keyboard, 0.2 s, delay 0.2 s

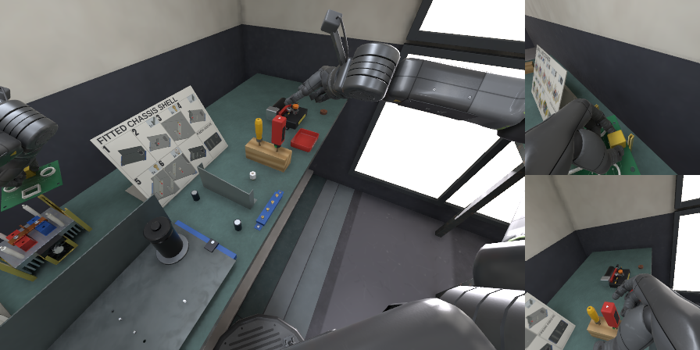R 88 248 522, -67 64 38, 49 0 87, 47, tips 15 4 125, 15 89 125, 6 44 74, -10 40 66, -21 39 60. L -613 378 370, -32 84 43, 79 -1 61, 6, tips 16 -33 124, 15 -64 125, 7 -45 63, -10 -43 56, -22 -42 51. Base. Head -16 47. Camera 631, 0 73 68, 100 1 0

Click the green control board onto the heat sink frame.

R> x1 L> a26 f20 s18 q7 x6
